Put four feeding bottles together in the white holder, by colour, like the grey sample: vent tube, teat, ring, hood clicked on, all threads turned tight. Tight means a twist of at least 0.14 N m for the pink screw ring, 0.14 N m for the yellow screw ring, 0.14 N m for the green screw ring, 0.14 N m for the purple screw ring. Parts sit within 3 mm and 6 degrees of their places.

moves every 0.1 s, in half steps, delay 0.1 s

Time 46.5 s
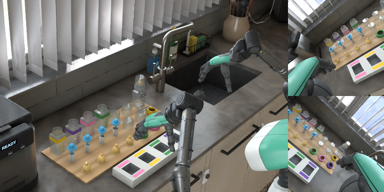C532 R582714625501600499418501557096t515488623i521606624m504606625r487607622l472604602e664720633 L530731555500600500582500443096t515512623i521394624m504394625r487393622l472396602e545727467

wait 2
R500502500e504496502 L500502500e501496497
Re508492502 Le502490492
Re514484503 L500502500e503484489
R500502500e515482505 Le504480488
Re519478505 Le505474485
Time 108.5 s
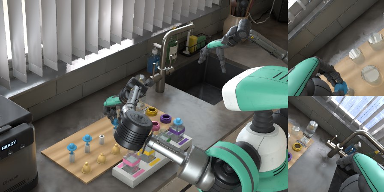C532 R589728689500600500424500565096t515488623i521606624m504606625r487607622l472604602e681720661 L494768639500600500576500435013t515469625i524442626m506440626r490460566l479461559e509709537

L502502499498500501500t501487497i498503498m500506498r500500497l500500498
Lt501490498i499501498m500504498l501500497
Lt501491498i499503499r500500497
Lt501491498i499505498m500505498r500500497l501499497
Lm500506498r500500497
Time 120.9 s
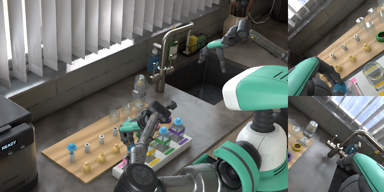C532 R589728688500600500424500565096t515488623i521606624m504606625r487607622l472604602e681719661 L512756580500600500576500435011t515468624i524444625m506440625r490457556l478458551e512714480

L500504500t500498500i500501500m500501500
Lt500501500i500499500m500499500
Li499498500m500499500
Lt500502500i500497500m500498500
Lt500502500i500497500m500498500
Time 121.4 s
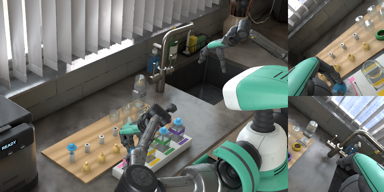C532 R589728689500600500424500565096t515488623i521606624m504606625r487607622l472604602e681719661 L512758580500600500576501435013t514469625i524443625m506438625r490457556l478458551e512714480

L500502500t500505499i500492500m500494499r500501501l500501501
Lt501504500i500489500m500493500r500501502l501502504
Lt501502500i500488500r500502506l500501503
Li500490500m500500501r500501504l501502505
Lt500499500r500503504l500500503
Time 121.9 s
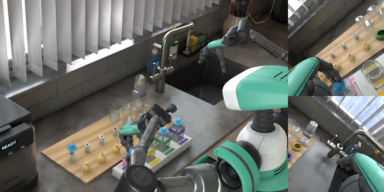C532 R589728688500600500424500565096t515488623i521606624m504606625r487607622l472604602e681719661 L512758580500600500576501435026t515474624i523434625m506432625r490458558l478459554e512714480

L500492500t500502500m500498501r500502504l500500503
L500474500i500501501l500500502e504484500
L483458503i500502501
L457454510r500499501
L429470518r500499501l501500501
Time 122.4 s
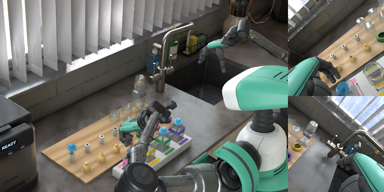C532 R589728688500600500424500565096t515488623i521606624m504606625r487607622l472604602e681719661 L509753581500600500576500435030t515475625i523430626m506430626r490461564l478460558e513712480

L408498522r500499501
L395520524r500499501
L394528526r500500501l500501501e488502526
L394530526e487500532
L395528524e485500537
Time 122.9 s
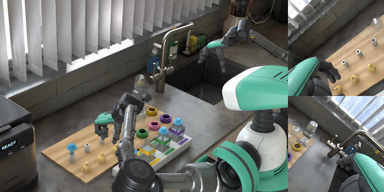C532 R589728688500600500424500565096t515488623i521606624m504606625r487607622l472604602e681719661 L485754587501600500576499435030t515475625i523430626m506430626r490460566l479461559e510712486

L395528524501498502500e485502540
L398526525e485502544
L412524521e487502543
L434518515499500503500
L459510509
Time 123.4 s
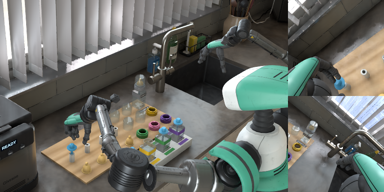C532 R589728689500600500424500565096t515488623i521606624m504606625r487607622l472604602e682719661 L462760593501600500576499436030t515475625i523430626m506430626r490460566l479461560e506712495

L482504504
hold
hold
hold
L500510500
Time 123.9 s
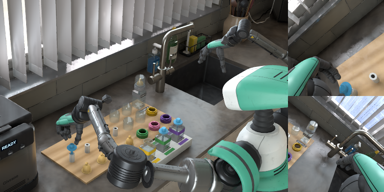C532 R589728688500600500424500565096t515488623i521606624m504606625r487607622l472604602e681719661 L456761594500600500576500436030t515475625i523430626m506430626r490460566l479461560e506713498

L501522502t500497500i500504500m500504500
L501528502t500495500i500506500m500506500
L500526500t500495500i500506500
L500518500t500495500i500506500m500506500
L500510500t500496500i500506500m500506500
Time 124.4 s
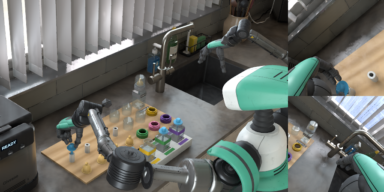C532 R589728689500600500424500565096t515488623i521606624m504606625r487607622l472604602e681719661 L456766594500600500576500436021t515471625i523435626m506435626r490460566l479461560e505714499

Lt500495500i500506500m500506500
Lt500498500i500507500m500506500
Lt500497499i500502499m500502499
Lt501492497i500503498m500503497r500499499l500500499
Lt501486496i499504498m500505497r500500497l501500497
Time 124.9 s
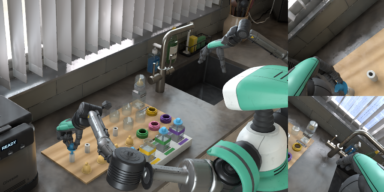C532 R589728689500600500424500565096t515488623i521606624m504606625r487607622l472604602e681719661 L456767595500600500576500436013t515470625i524442626m506441626r490460566l479461560e505715499

Lt501485496i499506498m500506497
Lt501487496r500500497
Li499507497m500507497r500500497l501499497
L500496500r500500497
L500480500r500500497
